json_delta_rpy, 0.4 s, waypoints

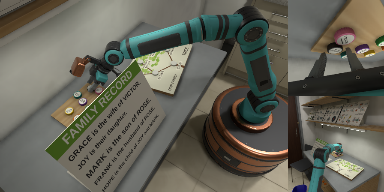R 1040 56 36, 63 13 -77, -19 98 0, 48. Base. Camera 782 695 763, 0 -61 -79, -100 3 -2

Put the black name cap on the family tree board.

{"arm": {"position": {"x": -0.3, "y": 0.5, "z": -7.5}}, "base": {"forward": 0.0, "left": -0.4, "turn_left": 0.0}}
